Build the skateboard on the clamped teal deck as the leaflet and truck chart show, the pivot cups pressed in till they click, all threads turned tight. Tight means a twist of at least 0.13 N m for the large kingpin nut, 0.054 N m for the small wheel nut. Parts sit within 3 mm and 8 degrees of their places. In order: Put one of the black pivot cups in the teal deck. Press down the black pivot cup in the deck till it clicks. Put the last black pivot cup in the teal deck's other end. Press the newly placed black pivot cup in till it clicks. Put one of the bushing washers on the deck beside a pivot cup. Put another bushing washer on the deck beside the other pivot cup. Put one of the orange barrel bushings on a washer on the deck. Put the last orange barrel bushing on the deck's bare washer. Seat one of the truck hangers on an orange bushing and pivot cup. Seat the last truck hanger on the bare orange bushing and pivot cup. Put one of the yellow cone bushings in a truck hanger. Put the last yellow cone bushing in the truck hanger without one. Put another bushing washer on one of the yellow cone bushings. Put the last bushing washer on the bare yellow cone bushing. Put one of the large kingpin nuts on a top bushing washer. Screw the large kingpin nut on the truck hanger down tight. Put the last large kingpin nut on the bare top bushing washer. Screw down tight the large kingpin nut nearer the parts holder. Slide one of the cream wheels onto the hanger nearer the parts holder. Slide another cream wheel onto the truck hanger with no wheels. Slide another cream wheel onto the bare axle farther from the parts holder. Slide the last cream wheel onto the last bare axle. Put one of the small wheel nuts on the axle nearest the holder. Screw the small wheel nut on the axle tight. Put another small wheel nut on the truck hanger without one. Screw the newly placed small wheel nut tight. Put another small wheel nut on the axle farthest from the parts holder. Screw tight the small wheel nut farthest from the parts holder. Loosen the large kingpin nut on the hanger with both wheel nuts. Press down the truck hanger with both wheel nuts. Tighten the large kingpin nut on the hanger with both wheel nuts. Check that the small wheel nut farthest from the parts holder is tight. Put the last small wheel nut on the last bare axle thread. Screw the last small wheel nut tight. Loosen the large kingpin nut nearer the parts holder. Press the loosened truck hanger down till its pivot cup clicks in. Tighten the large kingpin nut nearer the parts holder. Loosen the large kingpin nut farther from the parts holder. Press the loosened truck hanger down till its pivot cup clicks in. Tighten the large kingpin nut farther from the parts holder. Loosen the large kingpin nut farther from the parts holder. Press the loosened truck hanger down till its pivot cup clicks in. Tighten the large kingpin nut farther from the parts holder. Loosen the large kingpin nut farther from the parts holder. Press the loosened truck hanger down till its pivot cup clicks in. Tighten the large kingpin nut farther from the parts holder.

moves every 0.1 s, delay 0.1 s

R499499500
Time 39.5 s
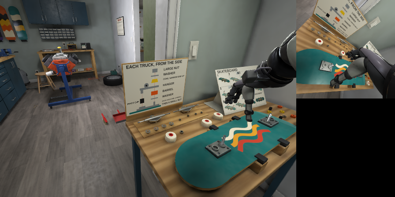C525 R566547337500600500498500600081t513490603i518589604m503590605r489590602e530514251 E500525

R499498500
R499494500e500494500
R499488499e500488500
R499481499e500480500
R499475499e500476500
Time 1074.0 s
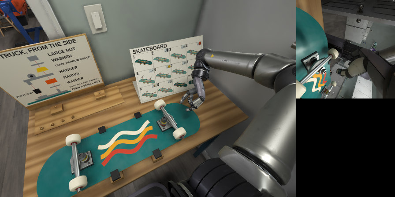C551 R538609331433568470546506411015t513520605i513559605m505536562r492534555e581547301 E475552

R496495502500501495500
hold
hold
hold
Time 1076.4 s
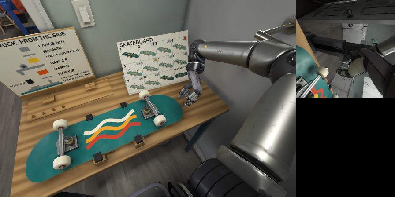C551 R536605333442577473544501410015t513520605i513559605m505536562r492534555e576543303 E475552

R502516521522494493500
R504519530529490491500e492489499
R504518540535486490500e489486499
R504514549541481489500e487483499
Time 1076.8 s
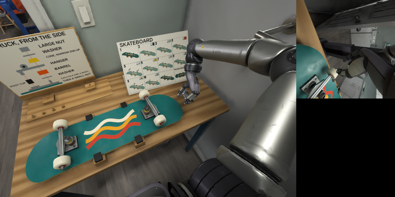C551 R537611340450585487550517415015t513520605i513559605m505536562r492534555e575541303 E475552

R501506559545476489500e487482498
R495496566549469490500e486481497
R485485570551461490500e485481495
R472473569552452491500e484480494
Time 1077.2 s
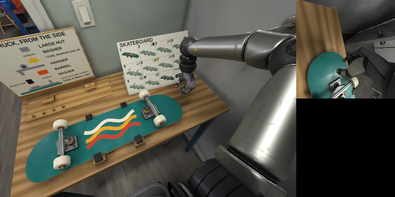C551 R538615359459589519572544446015t513520605i513559605m505536562r492534555e570535302 E475552

R458464562550443490500e484480493
R444458549547433488500e484480492
R433459530542425483500e485481492
R426465508538418478500e486483492
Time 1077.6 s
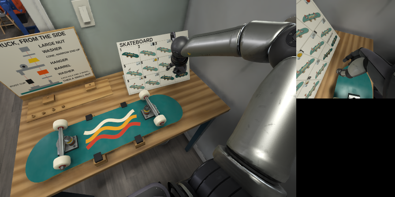C551 R526604382449576540586545525015t513520605i513559605m505536562r492534555e564529301 E475552

R427476486534414473500e488485492
R434489467530413469500
R446502452527414467500
R460512443524417467500
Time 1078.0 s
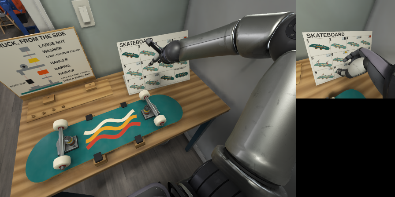C551 R503596380443580517529501596015t513520605i513559605m505536562r492534555e559523298 E475552

R474519437521421468500
R487523437518427471500
R498523440515434475500
R506522446511442478500
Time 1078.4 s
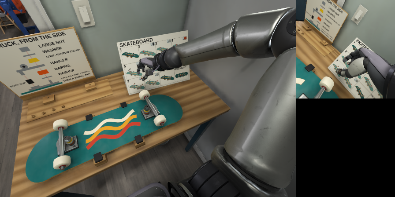C551 R493601361471596499439482577015t513520605i513559605m505536562r492534555e557521296 E475552

R511518453508450482500
R513515462505459485500e493495497
R512511472503469489500e494496498
R509507481501480493500e495497499
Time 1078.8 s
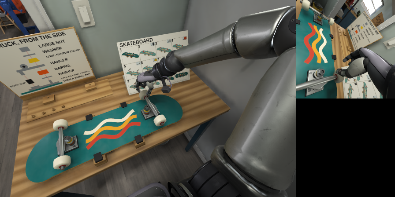C551 R496608344494600499403494525015t513520605i513559605m505536562r492534555e556519295 E475552

hold
R501501495500496499500
hold
hold
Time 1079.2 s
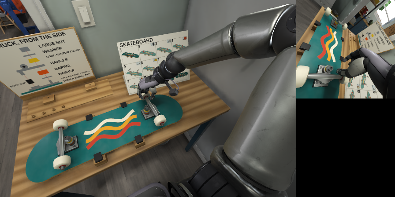C551 R499610340500600500400500508015t513520605i513559605m505536562r492534555e555518295 E475552

hold
R500523500
R500543500500500499500
R500543500
